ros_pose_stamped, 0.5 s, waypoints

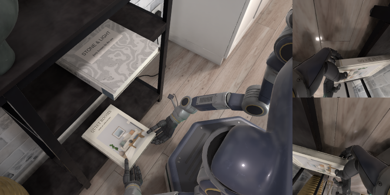R 399 9 106, 43 90 -4, -9 0 -100, 43, tips 15 18 125, 21 76 125, 4 76 125, -13 76 122, -27 77 109. L 396 185 106, 70 -71 -6, 9 0 100, 42, tips 15 -18 125, 21 -75 125, 4 -76 125, -13 -76 121, -28 -78 109. Camera 131 413 1189, 32 -44 -84, -81 -59 0
right_pose: {position: {x: 0.3993, y: 0.0093, z: 0.1064}, orientation: {x: -0.696, y: 0.186, z: -0.124, w: 0.682}}
right_gripper: {position: 0.0427}
right_thumb: {thumb_x: 0.0151, thumb_y: 0.0179, thumb_z: 0.1247}
right_index: {index_x: 0.0213, index_y: 0.0756, index_z: 0.1253}
right_middle: {middle_x: 0.0037, middle_y: 0.0756, middle_z: 0.1255}
right_ring: {ring_x: -0.0128, ring_y: 0.0758, ring_z: 0.1217}
right_little: {little_x: -0.0272, little_y: 0.0775, little_z: 0.1090}
left_pose: {position: {x: 0.3962, y: 0.1849, z: 0.1065}, orientation: {x: 0.665, y: 0.298, z: 0.241, w: 0.641}}
left_gripper: {position: 0.0424}
left_thumb: {thumb_x: 0.0152, thumb_y: -0.0182, thumb_z: 0.1248}
left_index: {index_x: 0.0211, index_y: -0.0754, index_z: 0.1255}
left_middle: {middle_x: 0.0045, middle_y: -0.0759, middle_z: 0.1253}
left_ring: {ring_x: -0.0127, ring_y: -0.0760, ring_z: 0.1212}
left_little: {little_x: -0.0277, little_y: -0.0781, little_z: 0.1094}

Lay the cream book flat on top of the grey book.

right_pose: {position: {x: 0.4701, y: 0.0081, z: 0.1051}, orientation: {x: -0.677, y: 0.208, z: -0.205, w: 0.675}}
right_gripper: {position: 0.0428}
right_thumb: {thumb_x: 0.0156, thumb_y: 0.0178, thumb_z: 0.1244}
right_index: {index_x: 0.0212, index_y: 0.0761, index_z: 0.1253}
right_middle: {middle_x: 0.0037, middle_y: 0.0755, middle_z: 0.1255}
right_ring: {ring_x: -0.0129, ring_y: 0.0759, ring_z: 0.1217}
right_little: {little_x: -0.0272, little_y: 0.0777, little_z: 0.1090}
left_pose: {position: {x: 0.4666, y: 0.1898, z: 0.1067}, orientation: {x: 0.674, y: 0.216, z: 0.217, w: 0.672}}
left_thumb: {thumb_x: 0.0152, thumb_y: -0.0183, thumb_z: 0.1248}
left_index: {index_x: 0.0209, index_y: -0.0755, index_z: 0.1247}
left_middle: {middle_x: 0.0045, middle_y: -0.0760, middle_z: 0.1253}
left_ring: {ring_x: -0.0127, ring_y: -0.0761, ring_z: 0.1212}
left_little: {little_x: -0.0279, little_y: -0.0782, little_z: 0.1094}
